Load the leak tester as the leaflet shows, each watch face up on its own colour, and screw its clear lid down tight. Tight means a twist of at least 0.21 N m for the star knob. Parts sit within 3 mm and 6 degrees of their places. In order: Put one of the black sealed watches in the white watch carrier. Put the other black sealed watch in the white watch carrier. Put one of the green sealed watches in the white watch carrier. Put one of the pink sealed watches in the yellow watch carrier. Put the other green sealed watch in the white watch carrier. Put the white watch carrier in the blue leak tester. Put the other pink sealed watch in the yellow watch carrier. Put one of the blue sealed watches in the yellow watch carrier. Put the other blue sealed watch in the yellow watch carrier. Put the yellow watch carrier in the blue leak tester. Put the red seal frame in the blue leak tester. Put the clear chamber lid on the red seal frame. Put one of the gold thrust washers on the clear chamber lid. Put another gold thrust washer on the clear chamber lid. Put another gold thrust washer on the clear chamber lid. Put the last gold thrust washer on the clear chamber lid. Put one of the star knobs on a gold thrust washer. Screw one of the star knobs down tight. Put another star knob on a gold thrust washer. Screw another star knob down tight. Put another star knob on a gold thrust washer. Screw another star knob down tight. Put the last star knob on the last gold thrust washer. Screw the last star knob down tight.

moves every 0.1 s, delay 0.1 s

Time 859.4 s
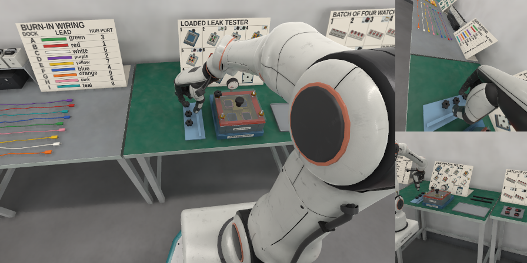C553 R497640385501600501419500558019t521539676i522595678m509561605r486558593l470556585e538530278 E494554

R495529496499490501500
R497527498500495501500
R499519498
R501510499
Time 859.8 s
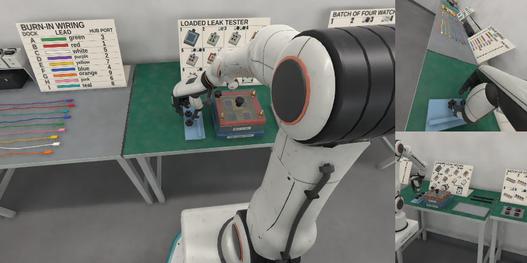C553 R494652384500600500409500543019t521539676i522595678m509561605r486558593l470556585e537532288 E494554

hold
R501499499500500500500
hold
hold
hold
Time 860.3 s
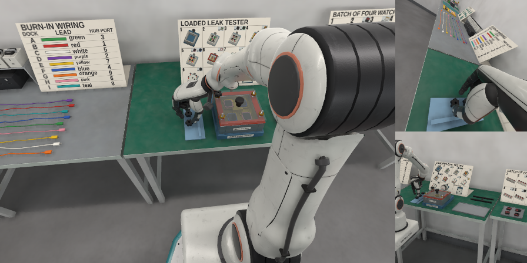C553 R494655384500600500409500542019t521539676i522595678m509561605r486558593l470556585e537532289 E494554

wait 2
R502505500
R503511500
R503513500
R502510500
R501507499
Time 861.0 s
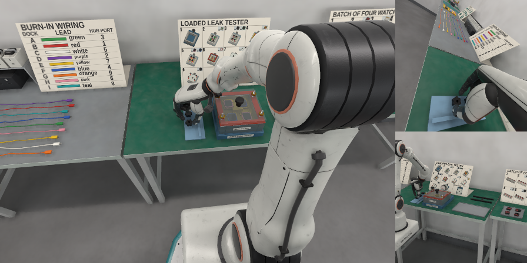C553 R495659384500600500409500542019t521539676i522595678m509561605r486558593l470556585e537533292 E494554

R501504499
R501502499
hold
hold
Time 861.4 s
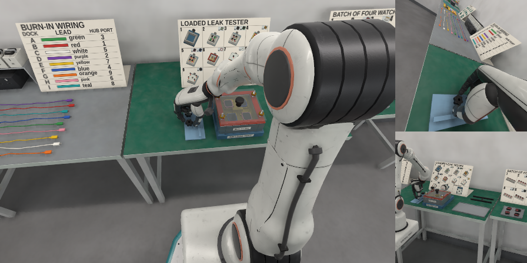C553 R495661384500600500409500542019t521539676i522595678m509561605r486558593l470556585e537533293 E494554

hold
Rt500504500i500495500
hold
Rt500504500i500494500
Rt500504500i500494500
